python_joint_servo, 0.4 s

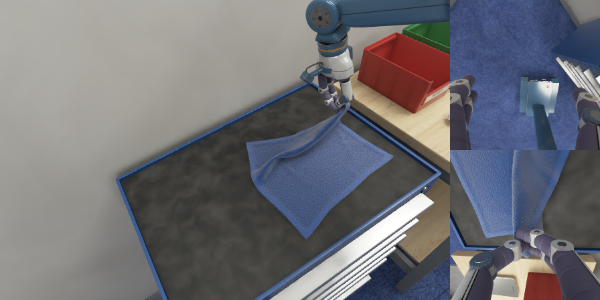R joints 147 62 60 -54 -84 21, 419 -666 1080, -21 3 -98, 66 -73 -16, 0, tips 0 -2 144, 12 -3 144, -12 11 146. L joints 136 0 57 0 -78 90, 661 224 1215, 0 0 -100, 0 -100 0, 126, tips 0 75 145, 12 -74 147, -12 -74 147. Torso joints 819. Camera 484 -80 1584, 26 -60 -76, -96 -25 -13
right.servo_j([2.562, 1.087, 1.055, -0.944, -1.466, 0.366])
right.gripper.move(0.000)
right.move_thumb(0.000, -0.002, 0.144)
right.move_index(0.012, -0.003, 0.144)
right.move_middle(-0.012, 0.011, 0.146)
left.servo_j([2.377, 0.000, 0.999, 0.001, -1.355, 1.570])
left.gripper.move(0.126)
left.move_thumb(0.000, 0.075, 0.145)
left.move_index(0.012, -0.074, 0.147)
left.move_middle(-0.012, -0.074, 0.147)
torso.move(0.819)

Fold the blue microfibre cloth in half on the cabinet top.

right.servo_j([2.547, 1.152, 1.087, -0.934, -1.630, -0.136])
right.move_thumb(0.000, 0.025, 0.124)
right.move_index(0.012, -0.022, 0.132)
right.move_middle(-0.012, -0.013, 0.134)
